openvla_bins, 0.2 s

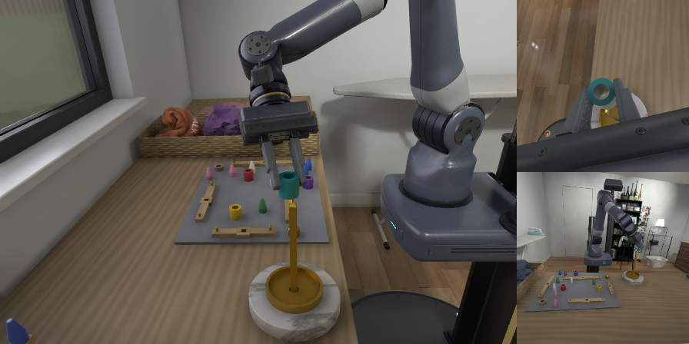R 46 11 539, 18 93 -31, -98 14 -16, 29. Camera 524, -5 -90 -44

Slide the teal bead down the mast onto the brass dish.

133 129 139 128 128 128 48
